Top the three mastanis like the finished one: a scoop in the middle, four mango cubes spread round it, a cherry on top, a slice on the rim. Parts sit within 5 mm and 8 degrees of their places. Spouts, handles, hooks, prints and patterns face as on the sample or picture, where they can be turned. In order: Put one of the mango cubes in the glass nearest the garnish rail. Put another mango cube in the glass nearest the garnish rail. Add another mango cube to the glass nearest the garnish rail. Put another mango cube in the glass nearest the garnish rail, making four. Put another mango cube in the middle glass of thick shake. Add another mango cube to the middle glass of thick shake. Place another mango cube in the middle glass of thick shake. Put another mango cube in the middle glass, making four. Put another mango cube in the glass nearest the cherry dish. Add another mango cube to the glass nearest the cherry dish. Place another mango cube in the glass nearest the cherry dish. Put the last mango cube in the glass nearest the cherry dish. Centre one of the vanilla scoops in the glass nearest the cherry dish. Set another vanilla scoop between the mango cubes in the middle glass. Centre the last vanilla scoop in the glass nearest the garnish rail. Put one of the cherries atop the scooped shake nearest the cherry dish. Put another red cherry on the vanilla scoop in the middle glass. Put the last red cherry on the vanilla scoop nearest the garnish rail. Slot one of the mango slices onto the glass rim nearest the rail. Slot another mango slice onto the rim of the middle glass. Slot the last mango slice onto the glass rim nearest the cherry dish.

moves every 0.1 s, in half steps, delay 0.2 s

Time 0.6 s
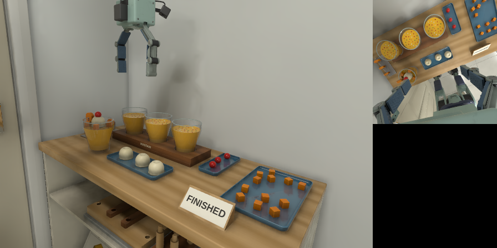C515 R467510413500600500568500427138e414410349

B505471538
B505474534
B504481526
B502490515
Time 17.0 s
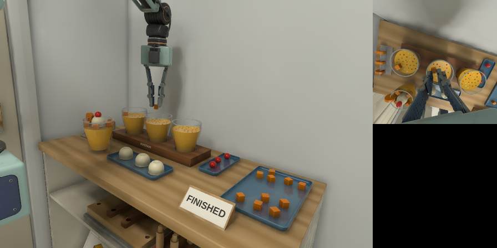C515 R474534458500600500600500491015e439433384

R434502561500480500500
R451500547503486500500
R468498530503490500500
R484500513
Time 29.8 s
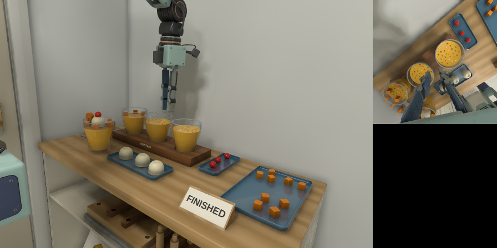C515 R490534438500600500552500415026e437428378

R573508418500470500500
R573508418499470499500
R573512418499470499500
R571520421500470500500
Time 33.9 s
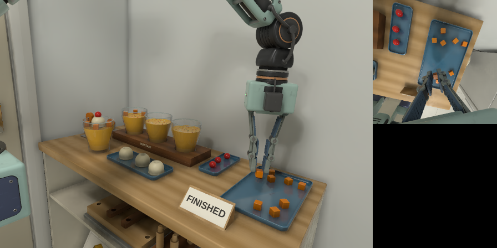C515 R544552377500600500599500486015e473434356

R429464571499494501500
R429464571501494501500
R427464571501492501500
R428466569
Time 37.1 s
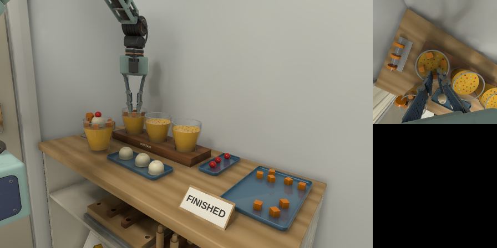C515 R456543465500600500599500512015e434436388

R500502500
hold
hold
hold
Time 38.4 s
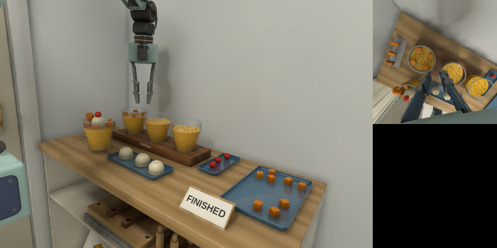C515 R467532459500600501600500507026e436431382

R592506450499512499500
R595506450499512499500
R593508449501512499500
R590506449501510499500
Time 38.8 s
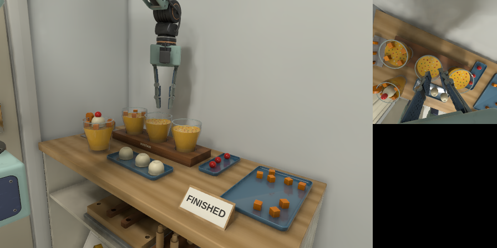C515 R487533448500600500600500499026e443430379

R590504449500510500500
R592506450500510500500
R593508452501512499500
R592512450500512497500
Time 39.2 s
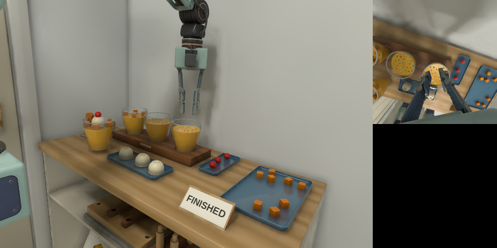C515 R507535437500600501600500491026e451431375

R590516449500510497500
R589524450501510499500
R586530453501512499500
R586536453500512500500
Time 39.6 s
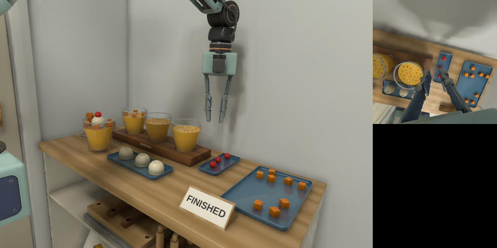C515 R527538425501600501598499483026e461436373

R585540455500510500500
R585544452501510499500
R582542455501510499500
R579538457500512497500
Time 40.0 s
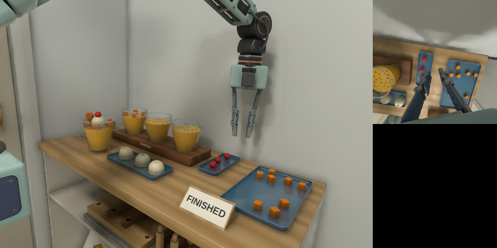C515 R546546415501600502597500474026e473445372

R572536462500510497500
R555528470501508499500
R535518482
R517508491
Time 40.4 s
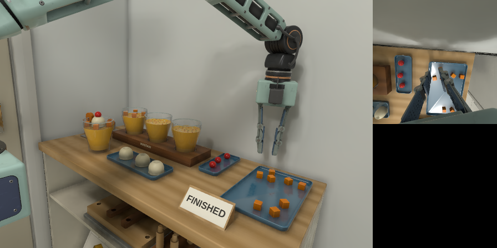C515 R562554406501600502594500467026e485456369

hold
hold
hold
R499514501
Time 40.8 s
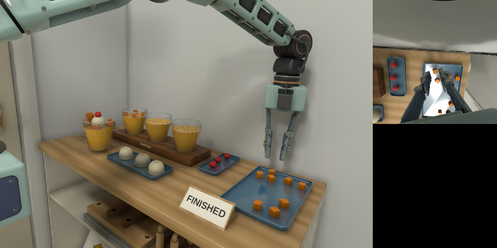C515 R566556404501600502594499466026e488461368

R499528501501500499500
R500536503
R500534503501498499500
R501530501
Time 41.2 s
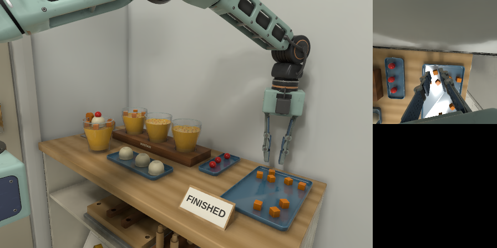C515 R566560405502600503594499466026e488461368

R500522500
R500514500
hold
hold
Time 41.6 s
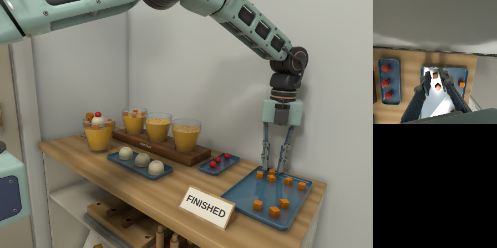C515 R566566405503600503594499467026e489464368

R500500500500500500487
hold
hold
hold
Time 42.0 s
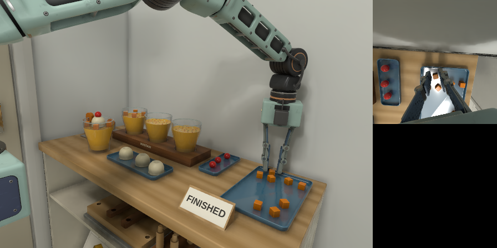C515 R566566405503600503594499467019e489464369

hold
hold
R500482500
R496460501500502500500
R483438509500506500500
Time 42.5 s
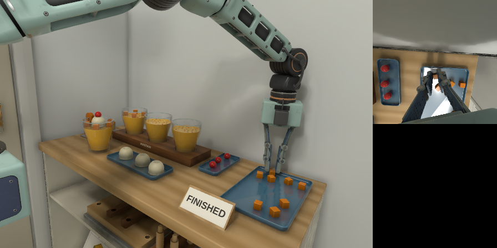C515 R566566405502600503594499467015e489464369

R463426517500514500500
R439432530500522500500e443434520
R417446541499528501500
R407454548499532501500
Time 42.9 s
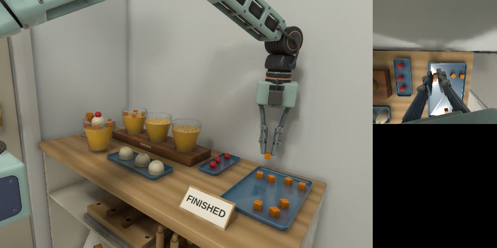C515 R560552407503600504592498460015e485455368

R408456547499534501500
R407456545500534503500
R405458547500534503500
R405464547499534501500
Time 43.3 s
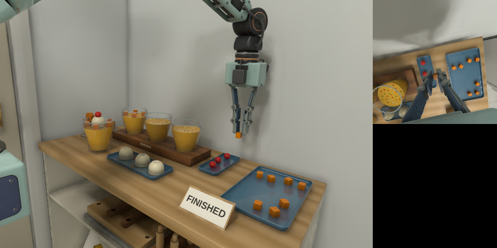C515 R540542417504600502579499439015e469442373

R402472550499534501500
R400484550500534503500
R400492550501534501500
R400498550500534500500
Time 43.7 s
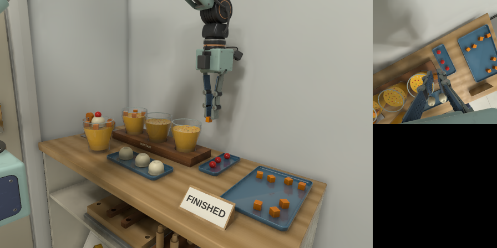C515 R519535428504600502561499421015e454433376

R400500550499534501500
R401500551500532503500
R400500550501534501500
R402500547501532501500
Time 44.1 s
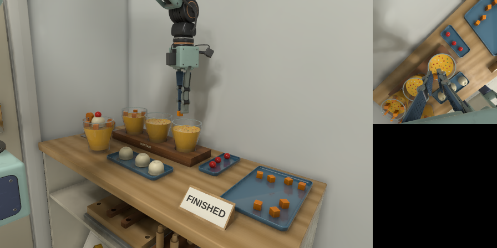C515 R497534439504600501539499408015e441429379

R412500543500528500500
R435500534500522500500
R458500523501514501500e473506510
R482500510500508503500e486504506
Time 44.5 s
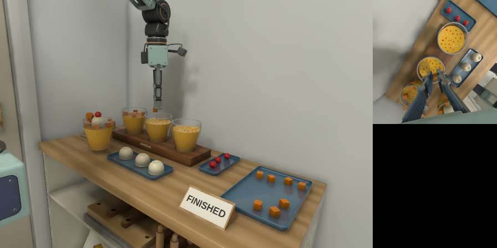C515 R477534449505600500517499401015e430429381

R494500503
hold
hold
R500514500
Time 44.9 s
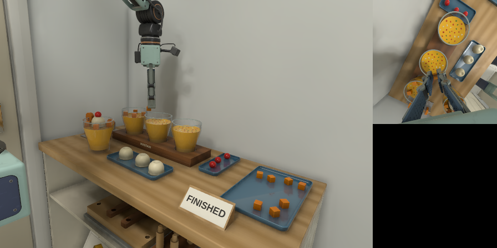C515 R473534451504600500512500401015e427430383

R499528499501500499500
R501534499
R500530500
R501528499
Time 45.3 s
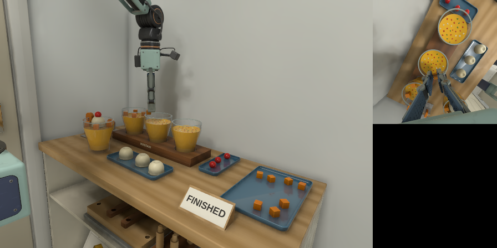C515 R473538451504600500512500401015e427430384

R500524500
R500514500
R500506500500500500505
hold
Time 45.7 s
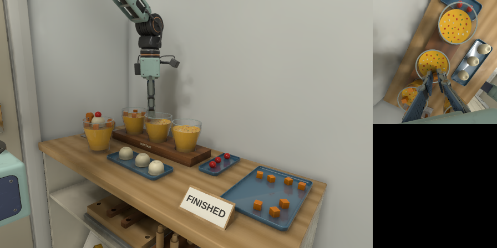C515 R473544451504600501512500401015e427432386

hold
hold
hold
hold
hold
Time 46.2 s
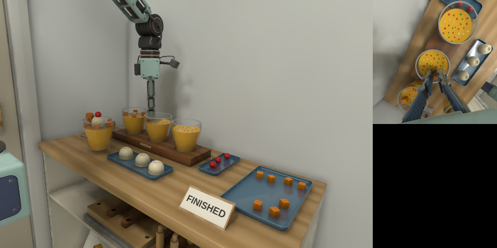C515 R473544451504600501512500401017e427432386

hold
R500482500
R500462500500500500506
R504446493
R517444483
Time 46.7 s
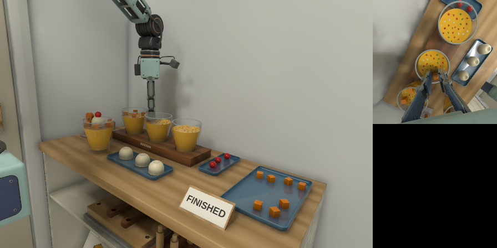C515 R473543451504600500512500401020e427432385

R538464462
R558490439
R569506428
R573508424499500501500
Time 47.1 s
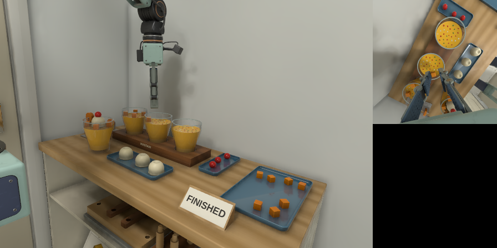C515 R477532447504600501512500401026e428427380

R576510421
R575510422
R573508424501500501500
R573510424
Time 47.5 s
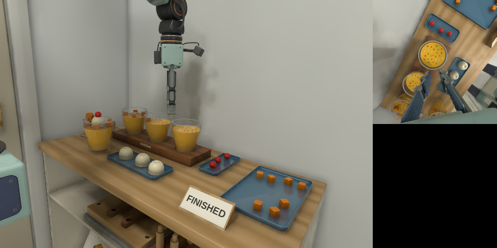C515 R493534430503600500512500401026e435425374

R576514421499500501500
R573518424
R572524425
R572528425
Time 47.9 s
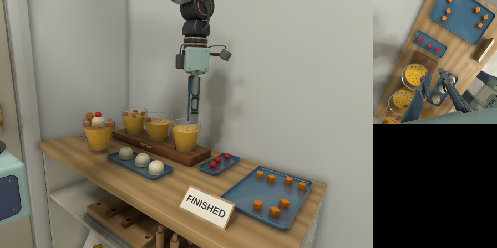C515 R509536413502600501512501401026e444424370

R573530424e548520497
R571532426499500501500
R572532425
R573532424
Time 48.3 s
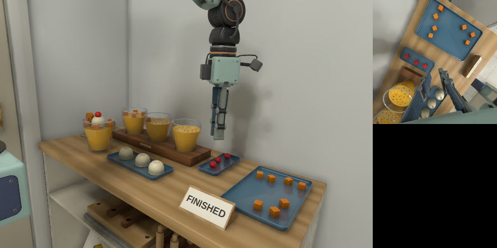C515 R525542396502600501512500401026e454427368

R572532425
R571532426
R568530429500500500500
R562528435
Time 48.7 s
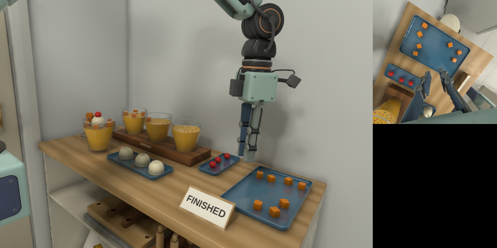C515 R541549380500600500512500401026e467434365

R547522450
R530514470
R513504487
hold
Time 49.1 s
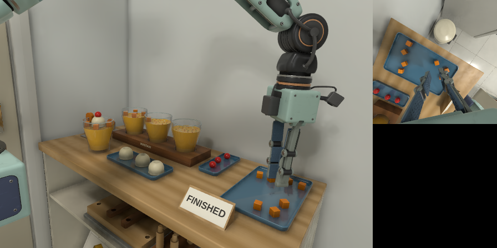C515 R554555366500600500512500401026e478441360

hold
hold
hold
R500514500
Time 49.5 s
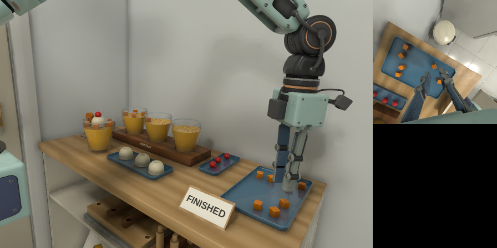C515 R556556364500600500512500401026e479442360

R501528499
R501538499
R500536500500498500500
R500530500
